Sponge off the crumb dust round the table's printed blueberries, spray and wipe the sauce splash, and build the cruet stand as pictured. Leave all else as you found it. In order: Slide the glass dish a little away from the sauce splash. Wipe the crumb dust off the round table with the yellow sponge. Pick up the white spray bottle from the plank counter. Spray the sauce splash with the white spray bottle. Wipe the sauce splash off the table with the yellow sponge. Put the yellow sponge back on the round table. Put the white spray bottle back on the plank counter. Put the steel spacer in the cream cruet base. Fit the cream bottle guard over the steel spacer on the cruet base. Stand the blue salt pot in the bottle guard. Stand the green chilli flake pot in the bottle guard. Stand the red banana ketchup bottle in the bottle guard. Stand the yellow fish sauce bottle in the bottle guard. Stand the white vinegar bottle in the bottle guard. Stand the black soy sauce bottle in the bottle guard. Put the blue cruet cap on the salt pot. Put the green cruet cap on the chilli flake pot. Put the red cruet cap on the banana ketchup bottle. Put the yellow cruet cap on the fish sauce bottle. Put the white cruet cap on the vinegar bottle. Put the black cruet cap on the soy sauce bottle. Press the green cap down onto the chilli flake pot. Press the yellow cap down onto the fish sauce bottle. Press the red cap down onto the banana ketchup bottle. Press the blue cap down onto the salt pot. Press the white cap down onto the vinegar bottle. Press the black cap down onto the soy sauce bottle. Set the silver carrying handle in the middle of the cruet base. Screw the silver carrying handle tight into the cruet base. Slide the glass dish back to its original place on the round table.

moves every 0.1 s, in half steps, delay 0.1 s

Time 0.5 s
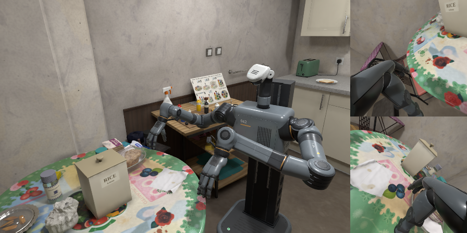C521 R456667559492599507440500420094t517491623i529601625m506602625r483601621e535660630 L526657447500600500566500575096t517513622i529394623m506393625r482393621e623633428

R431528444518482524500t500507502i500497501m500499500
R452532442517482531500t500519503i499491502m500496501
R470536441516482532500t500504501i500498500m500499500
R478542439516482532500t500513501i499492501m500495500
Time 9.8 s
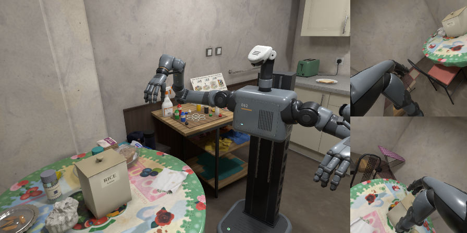C521 R472581521487597481460477411085t516495624i528597625m506597625r483598621e504606612 L612612395484598491586518547096t517513622i529394623m506393625r482393621e700620452

hold
hold
hold
hold
B497500496
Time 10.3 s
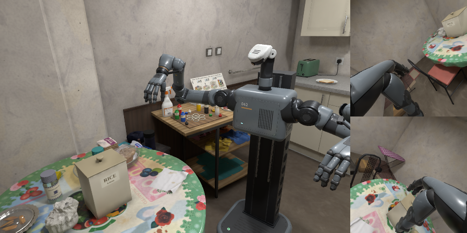C521 R472581521487597481460477411085t516495624i528597625m506597625r483598621e504605612 L612612395484598491586518547096t517513622i529394623m506393625r482393621e700621452

B490500486
B482500471
R504496509 L501496505 B473501457
B465502446
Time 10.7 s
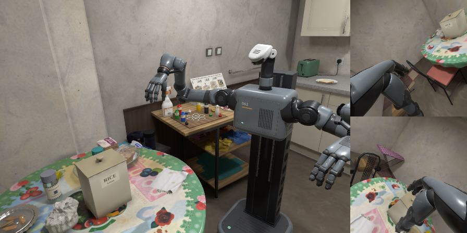C521 R474582532486597482456478413085t516495624i528597625m506597625r483598621e514605625 L607612399483598493589518542096t517513622i529394623m506393625r482393621e698620451

R502498508 B459502438
L501498503 B454503432
B451503427
R503498502 L502498501 B449504423
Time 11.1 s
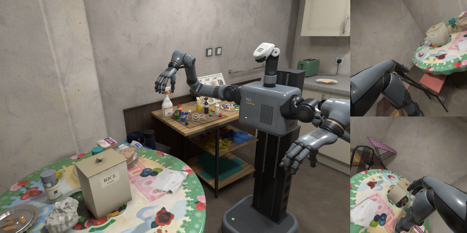C521 R490581580483597485438477425085t516495624i528597625m506597625r483598621e545606658 L589612420482598496596518522096t517513622i529394623m506393625r482393621e690620451

B449504424
B449504426
B452503431
B457503438
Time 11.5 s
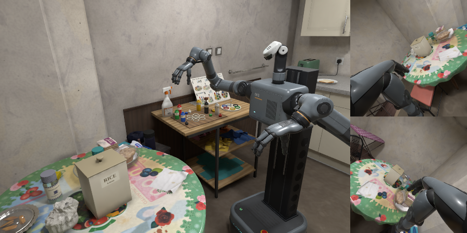C521 R513581619480597488424477439085t516495624i528597625m506597625r483598621e588606687 L579611442482598500598518502096t517513622i529394623m506393625r482393621e683620451

L500502496 B463502446
R496500495500500500500 B470502457
R496502495 L498502496 B478501469
R494502494 L498502496 B486501481
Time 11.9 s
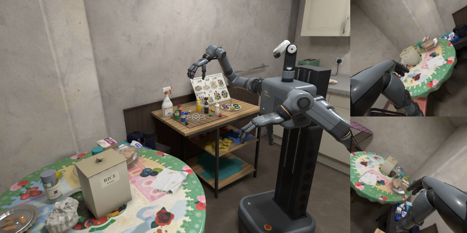C521 R536581644478597491416476452085t516495624i528597625m506597625r483598621e617606699 L574611460482598502597518487096t517513622i529394623m506393625r482393621e678620453

B495501492
R494500494 L499504495 B504501497
L498504496 B511501494
R494502499 B517501487
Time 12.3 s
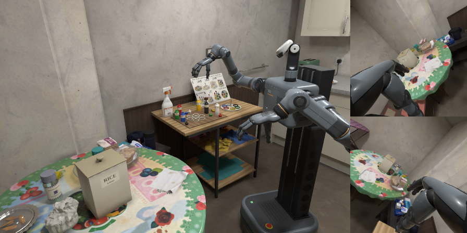C521 R537581646478597492415477453085t516495624i528597625m506597625r483598621e617606699 L572612461482598503597519485096t517513622i529394623m506393625r482393621e676621453

B523500480
L496500502 B529500475
R498502503 B535499472
R497502501 B541499470
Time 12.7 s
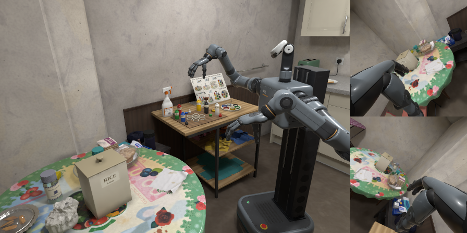C521 R531581651477597493413477457085t516495624i528597625m506597625r483598621e612606700 L557611464482598504596519481096t517513622i529394623m506393625r482393621e658621451

B547499465
B552498463
L496500502 B557498460
B561497458
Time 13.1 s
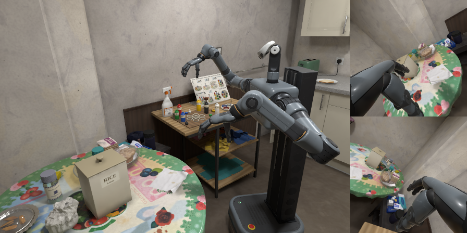C521 R518581660477597495409477466085t516495624i528597625m506597625r483598621e603606702 L526612472482598506594518471096t517513622i529394623m506393625r482393621e623620449

B565497456
B567497454
B569496455
R501500503 B571496453
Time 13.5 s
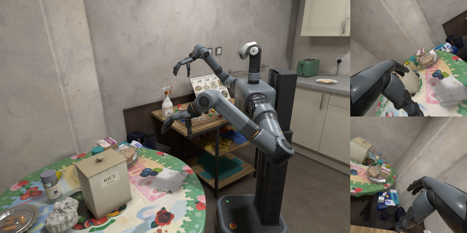C521 R501581675477597498405477478085t516495624i528597625m506597625r483598621e591606706 L485612488483598508590518460096t517513622i529394623m506393625r482393621e577620453

B573496453
B575496455
B574496454
B573496455
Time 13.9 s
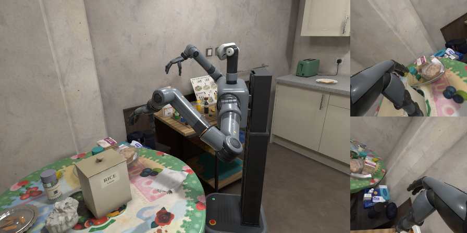C521 R483581697477597502403477493085t516495624i528597625m506597625r483598621e579606712 L437612515485598510582518446096t517513622i529394623m506393625r482393621e529620463

B572496456
B571496457
B569497458
B565497461
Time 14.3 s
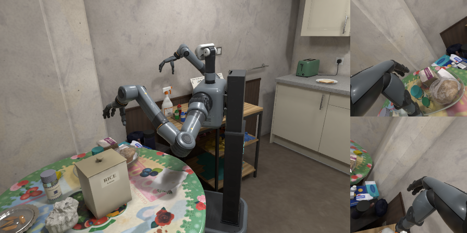C521 R471581718477597505403477507085t516495624i528597625m506597625r483598621e567606719 L400612544486598512574518435096t517513622i529394623m506393625r482393621e484620480

B562497462
B557497464
B554498468
L503498499 B549498471
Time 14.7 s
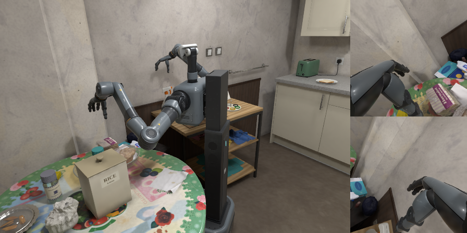C521 R463581736478597508404477517085t516495624i528597625m506597625r483598621e558606727 L373612571488598514566518427096t517513622i529394623m506393625r482393621e449620498

B543498474
B538498477
B532499482
R501498498 L504498498 B525499486
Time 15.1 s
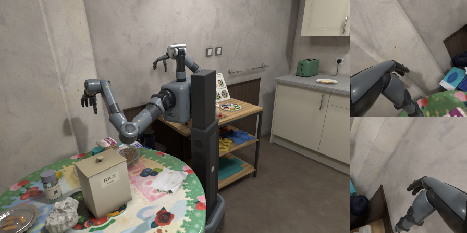C521 R459581748479597509406477524085t516495624i528597625m506597625r483598621e553606732 L357612589489598514561518423096t517513622i529394623m506393625r482393621e426620512

B519499490
B513499493
hold
hold
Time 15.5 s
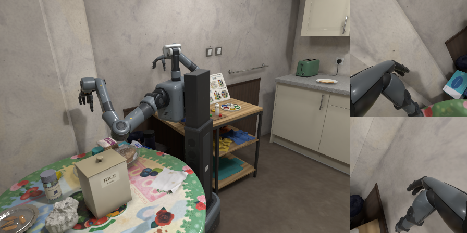C521 R456581753479597510406477527085t516495624i528597625m506597625r483598621e551606734 L351612597489598515559518421096t517513622i529394623m506393625r482393621e420620517

R505498496
hold
hold
hold
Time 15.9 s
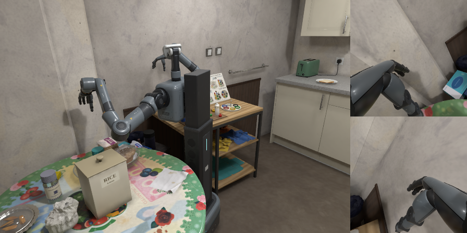C521 R456581753479597510406477526085t516495624i528597625m506597625r483598621e551606734 L351612596489598515559518421096t517513622i529394623m506393625r482393621e420620517

hold
hold
hold
hold
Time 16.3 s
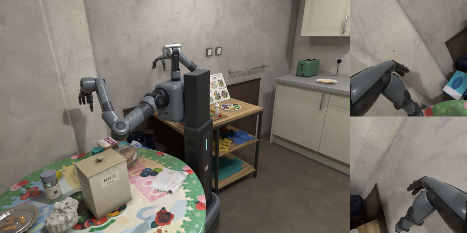C521 R457581753479597510406477527085t516495624i528597625m506597625r483598621e551606734 L351612597489598515559518421096t517513622i529394623m506393625r482393621e420620517

L489514475496504500500t500499500i500501500m500501500r500501500 B500500500
L475528447490510497500t500496501i500504501m500505500r500505500
L466536427487514495500i500504501
L460542417484514495500t500493501i499507501m500505500r500505500
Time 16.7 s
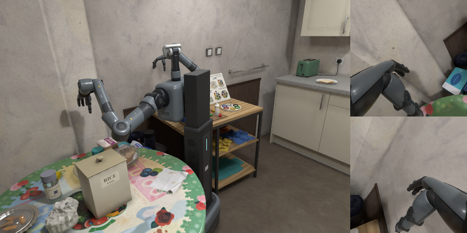C521 R457581753479597510407477527085t516495624i528597625m506597625r483598621e551606734 L348616590491599511555514417096t517510623i529397624m506396625r482396621e421622517

L460544412484514495500m500505500r500505500
L462544413482516494500t500494501i500502500m500501500
L459546414481516496500t500484502i500507501m500504500r500503500
L457548418481516496500t500497501i500501500m500501500
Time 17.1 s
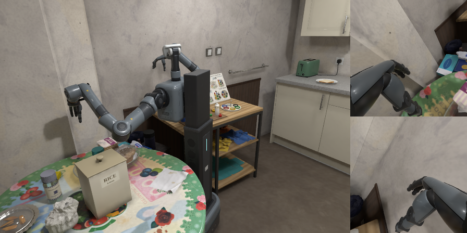C521 R457581753479597510407477527085t516495624i528597625m506597625r483598621e551606734 L340625571496600500545502411085t517503624i528402625m506400625r483402621e420620517

L455554421481516496500t500503500m500502500
L455558426483514497500t500508499
L453564434487512502500e487488506
L451570437493510508500i500499500e492500507
